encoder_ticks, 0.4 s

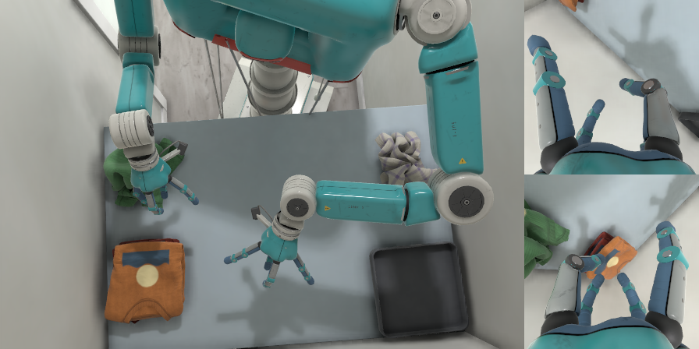R joints 18 5 -18 115 12 -91 12, 476 -116 970, 54 29 -79, 78 20 60, 29, tips 0 -21 123, 77 0 121, 0 21 123, -25 0 124. L joints 56 44 -73 109 14 -73 94, 549 161 986, 78 -3 -62, -62 -14 -78, 34, tips 0 24 123, 92 0 112, 0 -24 123, -96 0 109. Torso joints 553. Base. Camera 463 119 1932, -12 -4 -99, -32 95 0
2253,2101,1844,3353,2187,1012,2183,29,0,-21,123,77,0,121,0,21,123,-25,0,124,2690,2548,1218,3293,2205,1216,3123,34,0,24,123,92,0,112,0,-24,123,-96,0,109,553,0,0,2048

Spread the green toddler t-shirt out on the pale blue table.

2167,2069,1848,3431,2170,978,2253,6,0,-8,118,92,0,112,0,3,116,-92,0,111,2690,2547,1218,3292,2206,1215,3123,34,0,24,123,96,0,108,0,-24,123,-96,0,109,553,0,0,2048
